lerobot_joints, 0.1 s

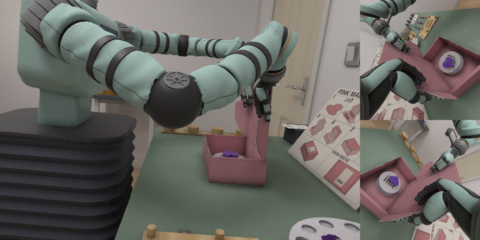R joints 60 39 -29 92 108 -97 -14, 542 -101 994, 21 0 -98, 4 100 1, 29, tips 9 12 104, 18 54 105, 4 54 106. L joints 82 58 -70 94 122 -60 -28, 541 104 994, 20 0 -98, -5 100 -1, 26, tips 9 -15 105, 18 -52 106, 4 -55 106. Torso joints 251. Base. Camera 324 -799 1117, 0 98 -21, 100 1 8
{"right_j1.pos": 59.5, "right_j2.pos": 39.1, "right_j3.pos": -29.0, "right_j4.pos": 92.2, "right_j5.pos": 108.5, "right_j6.pos": -96.8, "right_j7.pos": -14.1, "right_grip.pos": 36, "right_thumb_x.pos": 8.5, "right_thumb_y.pos": 11.8, "right_thumb_z.pos": 104.4, "right_index_x.pos": 17.5, "right_index_y.pos": 54.0, "right_index_z.pos": 105.1, "right_middle_x.pos": 3.8, "right_middle_y.pos": 53.5, "right_middle_z.pos": 105.5, "left_j1.pos": 82.4, "left_j2.pos": 58.3, "left_j3.pos": -70.0, "left_j4.pos": 94.1, "left_j5.pos": 121.6, "left_j6.pos": -59.7, "left_j7.pos": -27.6, "left_grip.pos": 32, "left_thumb_x.pos": 9.2, "left_thumb_y.pos": -15.2, "left_thumb_z.pos": 104.7, "left_index_x.pos": 17.7, "left_index_y.pos": -52.2, "left_index_z.pos": 105.6, "left_middle_x.pos": 3.7, "left_middle_y.pos": -54.6, "left_middle_z.pos": 105.6, "t1.pos": 250.7, "forward.pos": 0.0, "left.pos": 0.0, "turn_left.pos": 0.0}

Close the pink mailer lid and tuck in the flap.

{"right_j1.pos": 59.2, "right_j2.pos": 38.8, "right_j3.pos": -29.2, "right_j4.pos": 93.3, "right_j5.pos": 107.1, "right_j6.pos": -95.7, "right_j7.pos": -12.6, "right_grip.pos": 17, "right_thumb_x.pos": 12.8, "right_thumb_y.pos": 15.4, "right_thumb_z.pos": 104.5, "right_index_x.pos": 17.5, "right_index_y.pos": 50.0, "right_index_z.pos": 105.1, "right_middle_x.pos": 3.8, "right_middle_y.pos": 47.5, "right_middle_z.pos": 105.5, "left_j1.pos": 82.7, "left_j2.pos": 58.1, "left_j3.pos": -70.5, "left_j4.pos": 95.1, "left_j5.pos": 119.8, "left_j6.pos": -58.4, "left_j7.pos": -25.3, "left_grip.pos": 13, "left_thumb_x.pos": 13.1, "left_thumb_y.pos": -16.7, "left_thumb_z.pos": 104.5, "left_index_x.pos": 17.7, "left_index_y.pos": -46.2, "left_index_z.pos": 105.6, "left_middle_x.pos": 3.7, "left_middle_y.pos": -48.6, "left_middle_z.pos": 105.5, "t1.pos": 250.8, "forward.pos": 0.1, "left.pos": 0.0, "turn_left.pos": 0.0}
